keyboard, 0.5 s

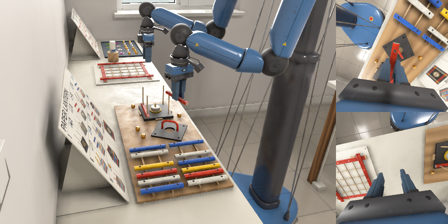R -88 443 1393, 0 100 0, 26 0 -97, 45. L 51 458 999, 0 100 -1, -82 0 -58, 15. Base. Camera 611, 1 47 88, 100 -3 0

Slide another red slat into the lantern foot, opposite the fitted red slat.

L> a31 f1 w97 e18 x6
